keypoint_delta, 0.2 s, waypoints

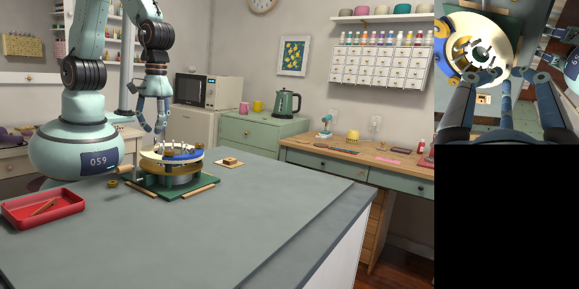R -165 181 843, 1 100 -1, -50 1 87, 19, tips 0 -17 147, 15 9 147, -15 9 147. Base. Camera 334, 2 25 97, 100 -7 0

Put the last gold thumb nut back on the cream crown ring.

R494499493501500495501500505t500496500i503502500m498502500 B500500500
